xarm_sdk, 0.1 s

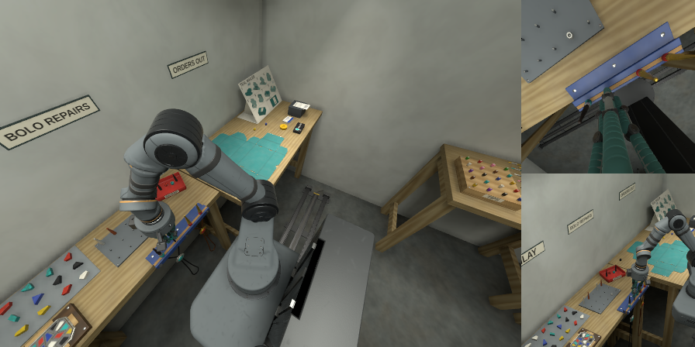R 415 50 921, 14 2 -99, 18 -98 0, 16. Base. Camera -22 101 1600, 33 -57 -75, -86 -50 0
arm.set_servo_cartesian([415.1, 50.0, 921.0, 179.8, -8.0, 10.3])
arm.set_gripper_position(108)
base.move(0.0, 0.0, 0.0)

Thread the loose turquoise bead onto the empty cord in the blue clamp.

arm.set_servo_cartesian([416.0, 50.5, 906.0, 179.9, -8.0, 10.3])
arm.set_gripper_position(79)
base.move(0.0, -0.1, 0.0)
